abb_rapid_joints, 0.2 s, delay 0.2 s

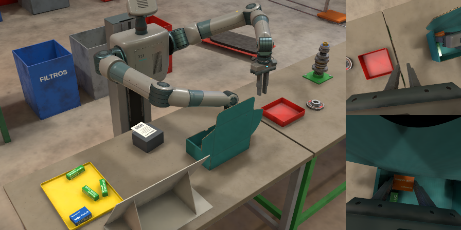R joints 92 -2 -106 73 -99 72 -102, 691 115 22, 26 0 -97, 0 -100 0, 69. L joints 125 53 -121 102 105 -79 34, 611 366 209, 10 -1 -100, -13 -99 0, 24. Torso joints 635. Base. Camera 1700 -1024 1266, -66 49 -57, 60 80 -1
T_ROB_R: MoveAbsJ [91.7,-2.0,-105.5,72.9,-99.0,71.8,-102.0], vmax, fine, tool0;
T_ROB_R: g_MoveTo 69.0;
T_ROB_L: MoveAbsJ [124.7,53.3,-121.4,101.6,105.5,-79.3,34.5], vmax, fine, tool0;
T_ROB_L: g_MoveTo 24.4;
Set_torso [634.9];
Set_base [0.0,0.0,0.0];

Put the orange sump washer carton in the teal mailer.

T_ROB_R: MoveAbsJ [91.7,-2.0,-105.5,72.8,-98.9,71.8,-102.1], vmax, fine, tool0;
T_ROB_R: g_MoveTo 84.0;
T_ROB_L: MoveAbsJ [124.7,53.3,-121.4,101.6,105.4,-79.3,34.5], vmax, fine, tool0;
Set_base [-0.1,0.1,0.0];
